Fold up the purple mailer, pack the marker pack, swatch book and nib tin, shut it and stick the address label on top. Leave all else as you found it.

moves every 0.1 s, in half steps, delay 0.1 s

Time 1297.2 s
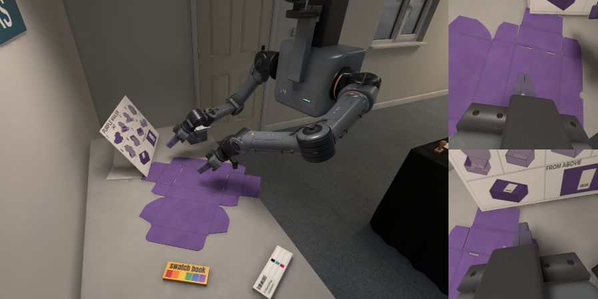C533 R431666512430571493489499599000e518642591 L475669465430571512517500599000e570591402

R519500420499490498500 L533500435500492500500e546492460 B497484478
R518500418499490498500 L532500433500490500500e546492462 B497484478
R521502419500490500500 L532500433500490500500e547488461 B498484478
R520498417500490500500 L534500432500492500500 B498483478
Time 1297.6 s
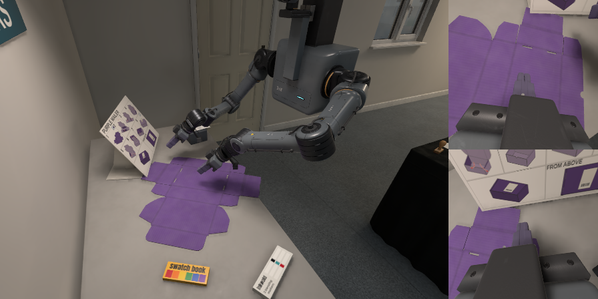C533 R432666512430571492489500599000e513641595 L475669465430571512517500599000e569589401

R520500417500492500500 L533500430500492500500 B498483478
R521500419500492500500 L535502434502490499500 B498484478
R521500421500490500500 L536500436500490500500e549490469 B498484478
R523500420500490500500 L536500436500492500500e549484469 B498484478
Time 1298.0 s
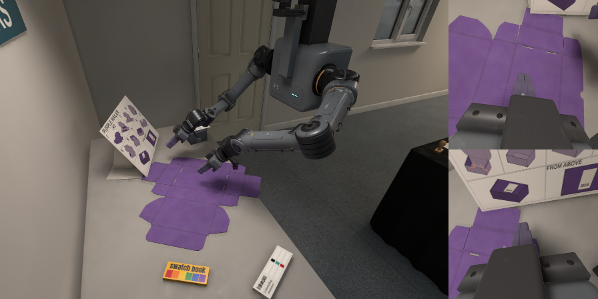C533 R431666512430571493489499599000e507639597 L475669465430571512516500599000e569588401

R522500425500492500500 L534500437500492500500 B499484479
R521500428500492500500 L534500439500492500500 B499485480
R521500428499492498500 L533500442500492500500 B498486480
R521500432499492498500 L532500445500492500500 B498486481
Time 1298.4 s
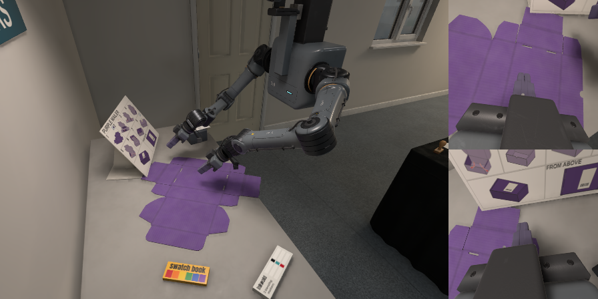C533 R432666512430571493489499599000e505637599 L476669465430571512517500599000e569585403

R520500435500492500500 L533502446500492500500e546492480 B499486482
R518500441500492500500 L528502451500494500500e541488483 B499487483
R516498444498494501500 L526500455500494500500 B499489484
R518500448498494501500 L527500456500494500500 B499490486
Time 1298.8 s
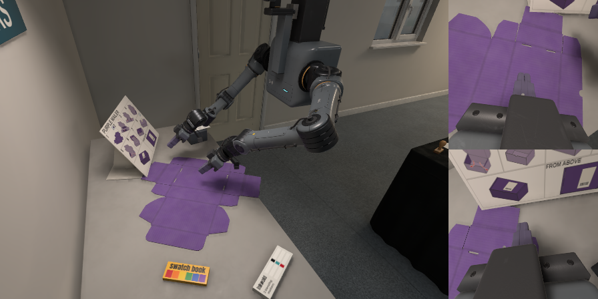C533 R433666513430571493489499599000e505637599 L476669466430571512517500599000e570583405

R517500450500494500500 L527500461500494500500 B499490487
R513500457500494500500 L520500465500496500500 B499491488
R511498465500496500500 L516500471500496500500 B499492489
R510500468500496500500 L517500473500496500500 B500493491
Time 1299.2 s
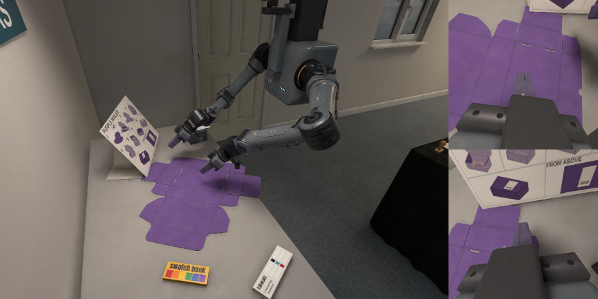C533 R434666513430571492489500599000e505636600 L477669466430571512517500599000e572583407

R510500472 L516500478 B500494492
R507500478500498500500 L511500483500498500500 B499495494
R505500484500498500500 L507500487 B499496495
R504502491 L504500491500498500500
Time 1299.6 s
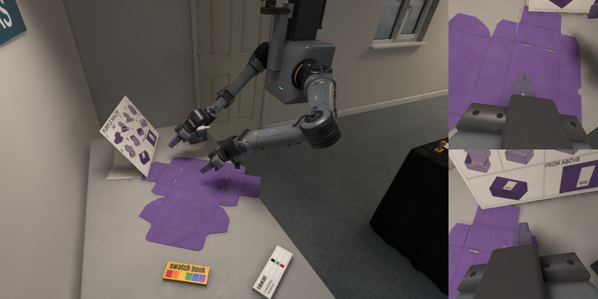C533 R434666513430571492489500599000e506635600 L478669466430571512517500599000e573582408

R502500495 L502500495 B500499499
hold
hold
hold
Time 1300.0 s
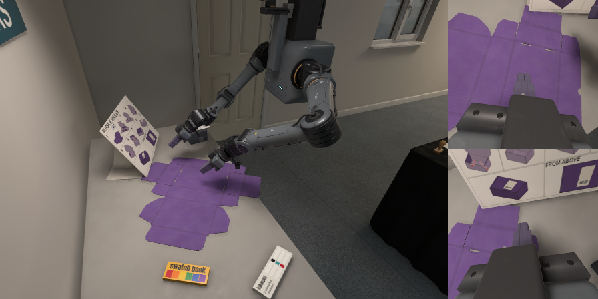C533 R434666513430571492489500599000e506635600 L478669466430571512516500599000e573582408

hold
R500498500 L500498500
Re497508499 Le504506498
Re496516500 Le505512497
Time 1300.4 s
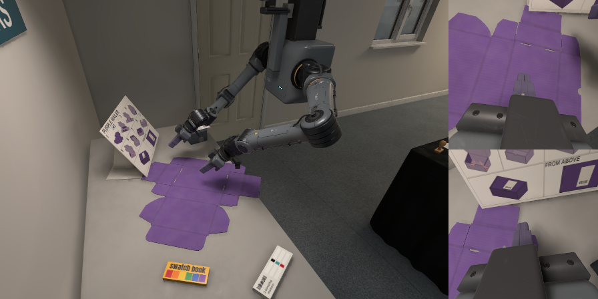C533 R434666513430571492489500599000e506635600 L478669466430571512516500599000e573582408

Re495522498 Le507514496
Re493524499 Le507516496
Re493526499 Le509518495
Re492528498 Le510520497
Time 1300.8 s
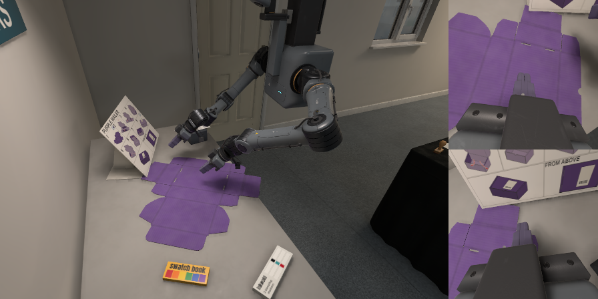C533 R434666513430571492489500599000e505639600 L478669466430571512516500599000e575585408

Re491530496 L499498498e510522497
Re491532496 Le508524498
Re491532496 Le508524498
Re492532493 Le506524499
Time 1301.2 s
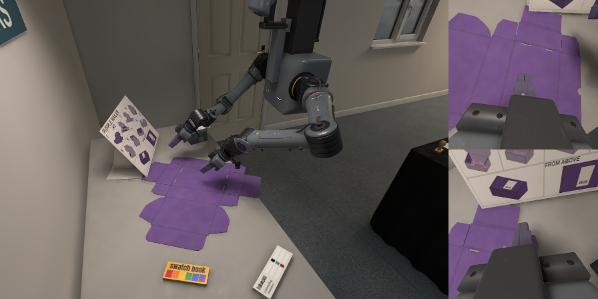C533 R434666513430571492489500599000e503646600 L478669466430571512516500599000e577590407

Re492530493 Le506524499
Re493528495 Le504524500
Re493524495 Le504520498
Re494520494 L500502500e502516499
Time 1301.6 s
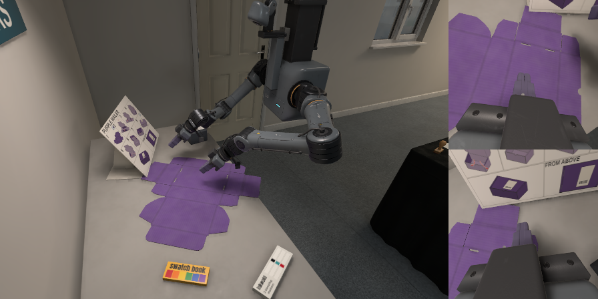C533 R434666513430571492489500599000e501653599 L478668466430571512517500599000e579596407

R500502500e495514496 L500502500e502514499
Re496510497 Le500510500
hold
hold
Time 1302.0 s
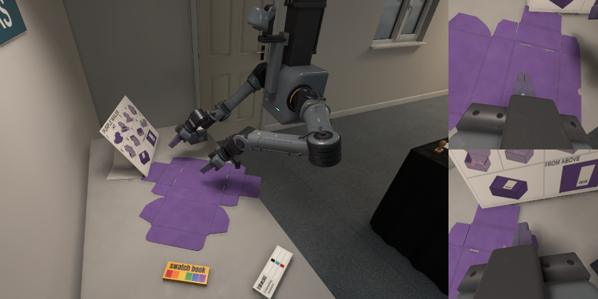C533 R434666513430571492489500599000e500656598 L478669466430571512516500599000e579599406

hold
hold
hold
R485512501 L476502501
R469524501 L449502502
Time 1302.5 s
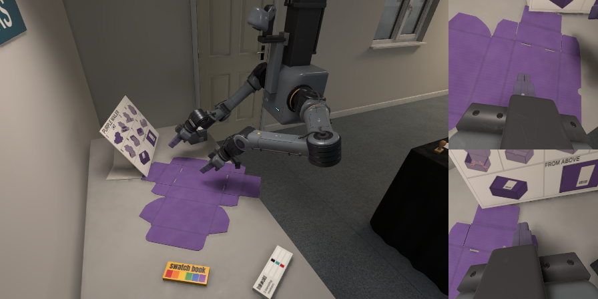C533 R434666513430571492489500599000e500656598 L477669466430571512516500599000e579599406

R461528503 L427500503
R461526503 L413500503
R462528502 L407502504e421494526
R461528503 L405504505
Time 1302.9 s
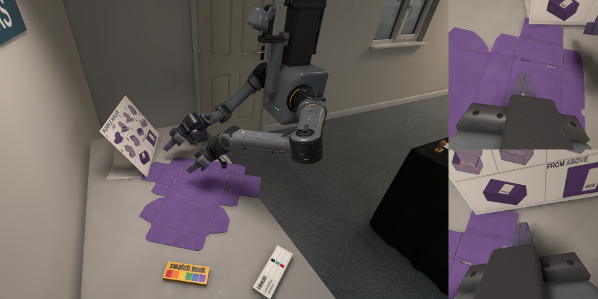C533 R425672513430571492489500599000e502658596 L460669467430571512517500599000e566599410

R462528504 L403502504
R463526504 L401500505
R470522502 L403502504e429502545
R476516501 L403502504e429500549
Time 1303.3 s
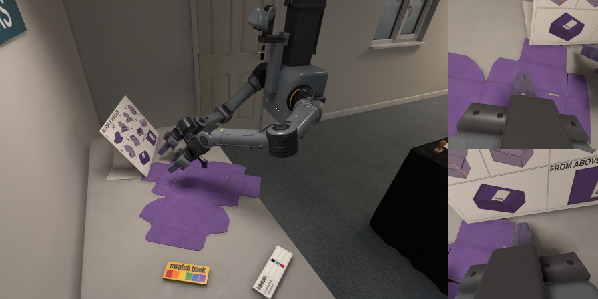C533 R417679514430571492489500599000e503658593 L438670468430571512517500599000e549599418

R487510500 L403500504e431504554
L405502505500502500500e434506560
L416506504
L428510500
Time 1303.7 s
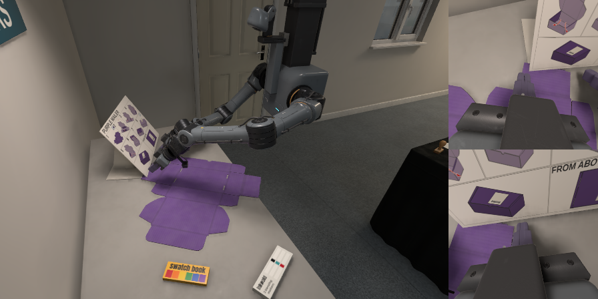C533 R415680514430571492489500599000e503658592 L417670469431571513518500598000e534600430

L437520497
L444528496
L446532497
L449532498
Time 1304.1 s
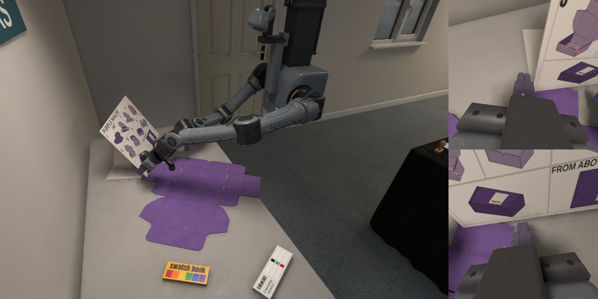C533 R415680514430571492489500599000e503658592 L403675469431571513518500598000e524604443

L458526497
L469518496
L485510497
hold
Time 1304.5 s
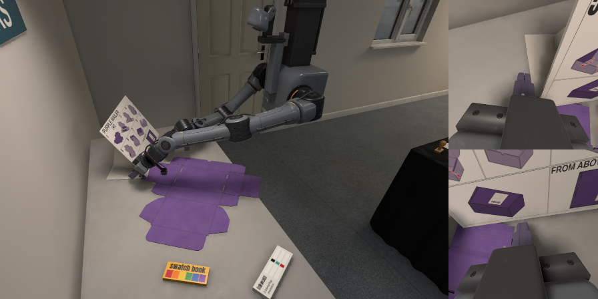C533 R415680514430571492489500599000e503658592 L395680468431571513518500598000e517610458

hold
hold
Re494494506
Re487488514 L498500501
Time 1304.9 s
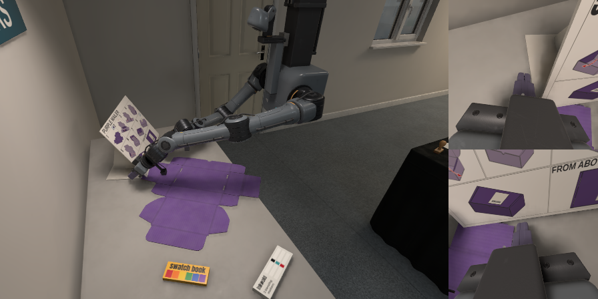C533 R415680514430571492489500599000e503658592 L395680468431571513518500598000e516611459

Re482484517
Re480482517
Re478480514
Re479478511
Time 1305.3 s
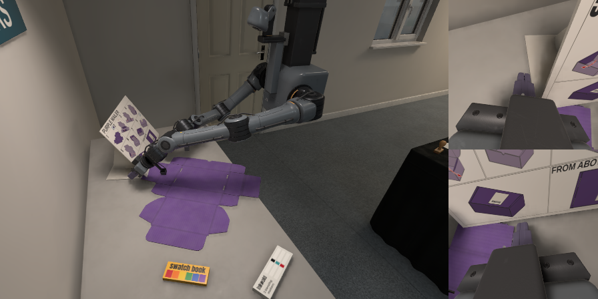C533 R415680514429570492489500599000e499655596 L395680468430571513518500598000e516611460

Re479476507
Re478472505
Re476468501
Re475464500
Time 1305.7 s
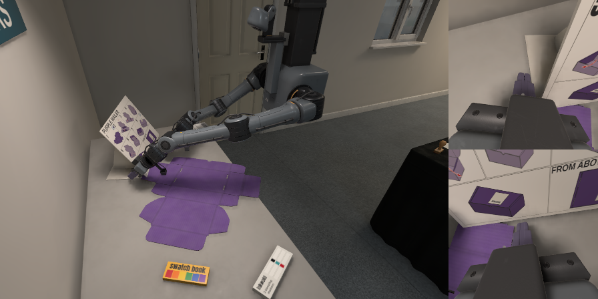C533 R415680514429570492489500599000e494649598 L395680468430571512518500598000e516611460

Re474460498
Re475456495
Re474452493
Re475448491
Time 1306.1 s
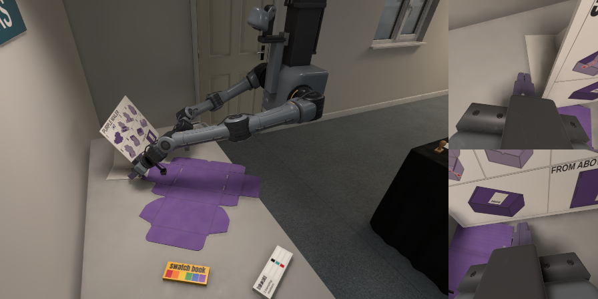C533 R415680514429570492489500599000e488640598 L395680468430571512518500598000e516611459

Re477444490
Re484456491
hold
hold
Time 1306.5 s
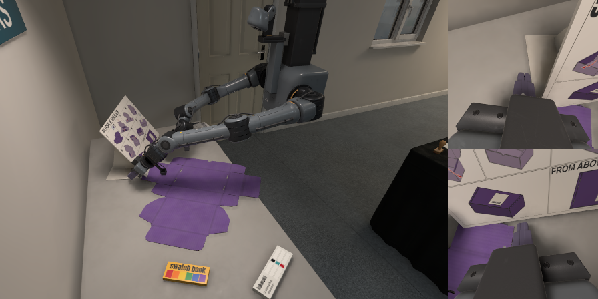C533 R414680514429570492489500599000e483629596 L395680468430571512518500598000e516611459

hold
hold
R491514491 L496516505500496500500
R484528483500502500500 L493530508
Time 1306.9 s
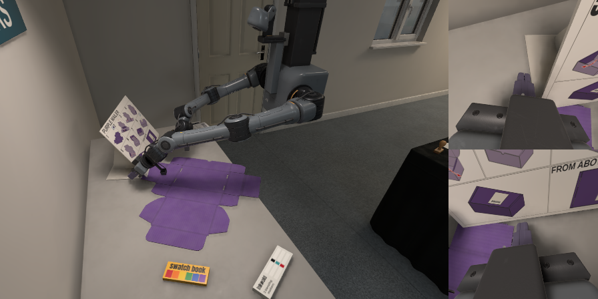C533 R414681514430571492489500599000e483629596 L395680468430571512517500599000e516611459

R485528485 L496532514500498500500
R489522488 L497522511
R494512489 L498514508
R496506493 L499504507
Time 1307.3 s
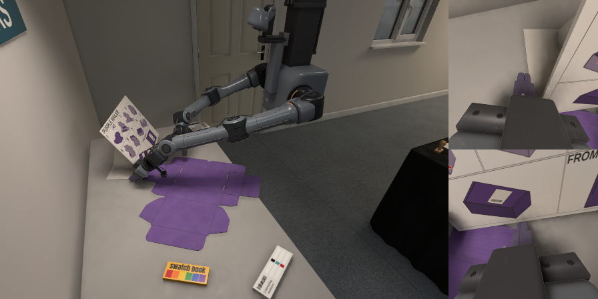C533 R412686511430571493490500600000e484629591 L394686471430571511516500599000e515615466

R497504495 L500504509
R497504495 L498504510500500500500
L498504510
R496504497
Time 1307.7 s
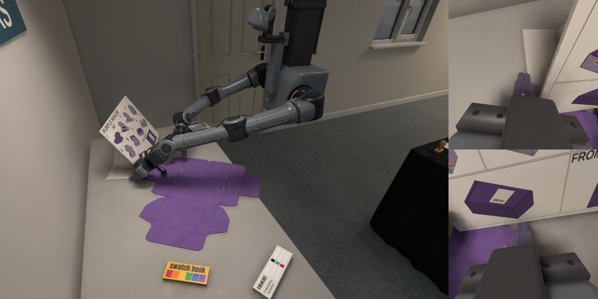C533 R411686510430571493490500600000e484629590 L394686471430571510515501599000e515615466

hold
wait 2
R496504497 L500504504
R495504496
R494504494 L501504506
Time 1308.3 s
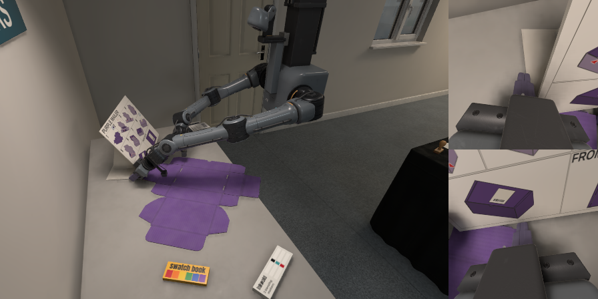C533 R411686510430571493490499600000e484629590 L394686472430571510515501599000e515615466

hold
R494504492
L502504508
hold
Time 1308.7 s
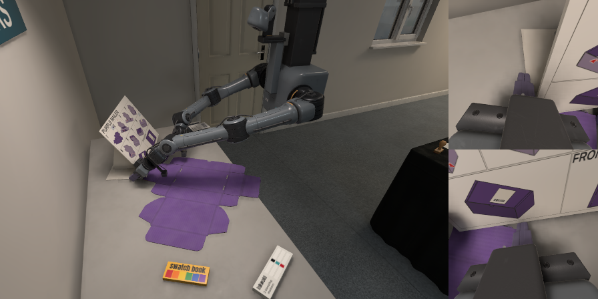C533 R411686510430571494490499600000e485629589 L394686472430570510515501599000e515615465

hold
R494504492 L503504510
R494504489
L503504510
R493504488
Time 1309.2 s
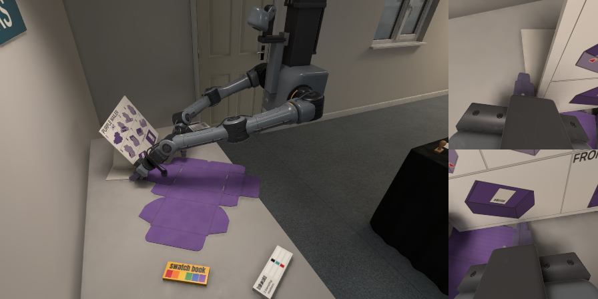C533 R411686509430571494490499600000e485628588 L394686472430570510514501599000e515615465

L504504512
R493504486
hold
hold
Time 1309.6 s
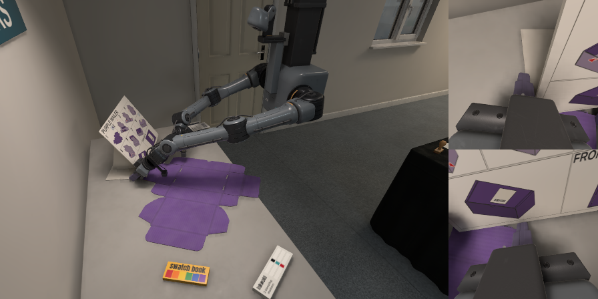C533 R411686509430571495490498600000e485628587 L394686472429570509514501599000e515615465

hold
hold
hold
hold
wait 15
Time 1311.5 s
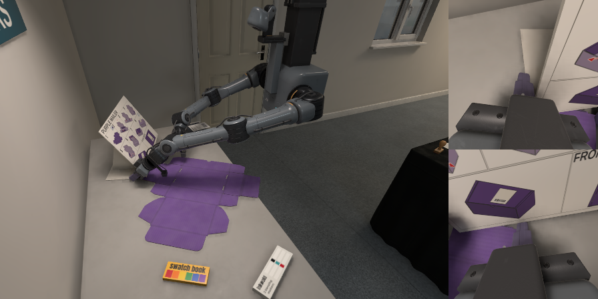C533 R411687509430571495491498600000e485628587 L394686472429570510514501599000e515615465

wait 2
R495504487 L505504513
R494504485 L506504515
R493504483
hold
R492504481 L505504518
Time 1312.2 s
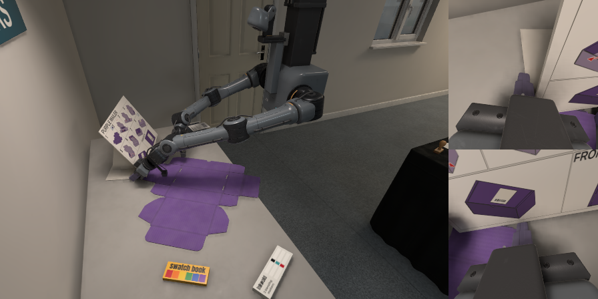C533 R410686509430571495491498600000e485628587 L394686472429570509514501599000e515615464

L506504520
R492504481
hold
hold
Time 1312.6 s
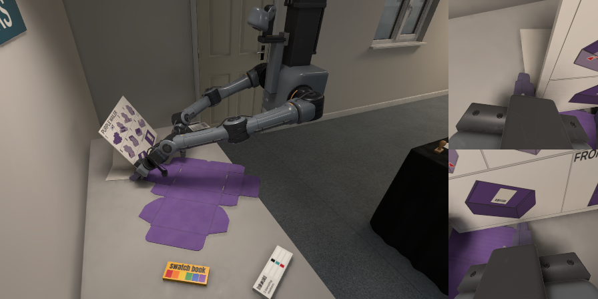C533 R410687509430572496491497600000e485628586 L394686472429570509513501599000e515615464

hold
hold
hold
hold
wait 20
